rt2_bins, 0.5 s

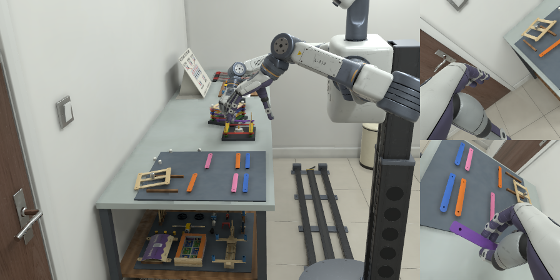R 528 -236 141, 0 0 -100, 24 97 0, 15, tips 14 32 125, 24 61 125, 6 62 125, -10 41 63, -22 39 57. L 374 388 368, 0 0 -100, -100 0 0, 96, tips 15 12 123, 21 -106 124, 4 -106 125, -13 -107 122, -28 -104 102. Base. Camera 236 1556 761, 20 -91 -37, -98 -20 -6

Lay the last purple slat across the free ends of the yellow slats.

0 118 63 127 128 128 183 255 128 128 128 128 128 128 128 128 128 128 128 128 128 128 128 128 128 128 128 128 128 0 128 128 128 128 128 128 128 128 128 128 128 128 128 128 128 128 128 128
